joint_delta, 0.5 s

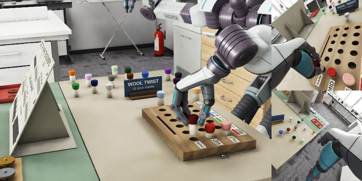R joints 110 83 -24 135 -84 103 -131, 470 -364 1157, 0 0 -100, 100 0 0, 119, tips 21 -14 152, 30 130 154, 6 130 155. L joints 119 47 -59 42 102 -89 -66, 905 525 942, 0 -1 -100, -48 88 -1, 17, tips 21 -39 153, 34 -76 155, 8 -76 155. Torso joints 289. Base. Camera 1621 1328 1366, -52 -80 -30, -83 55 -4

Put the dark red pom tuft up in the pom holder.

R499501500501500499500500t500500500i500500500m500500500 L498503478502517514495485t501491498i499504499m500504498
